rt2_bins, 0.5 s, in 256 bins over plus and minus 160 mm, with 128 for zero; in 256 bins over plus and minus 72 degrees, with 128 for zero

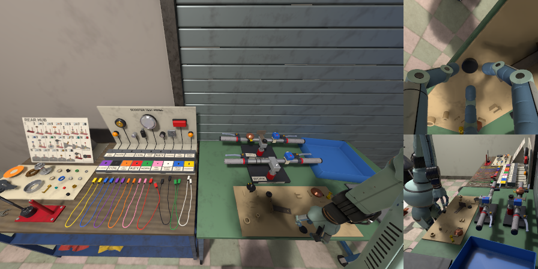R 236 -255 63, 6 1 -100, 99 15 6, 41, tips 0 -29 147, 25 14 146, -24 14 147. Base. Camera 57 208 740, 77 -2 -64, -3 -100 0

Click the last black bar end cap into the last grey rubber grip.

0 128 129 105 128 129 149 182 128 128 128 128 128 128 128 128 128 128 128 128
